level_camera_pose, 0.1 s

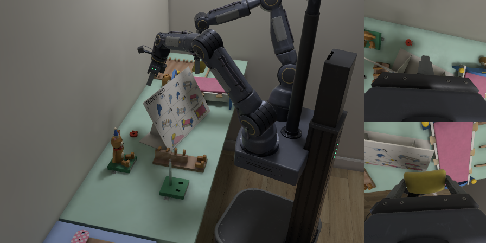R 88 944 1837, 0 100 -1, 31 1 95, 101. L -148 958 1704, -35 94 5, 15 0 99, 0. Base. Camera 1191, 0 57 82, 100 0 0
R522736709500600499531501595101 L463739676465594505515500599000 B500500500

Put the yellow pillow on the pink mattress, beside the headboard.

R517731722500600500526500597101 L463740676
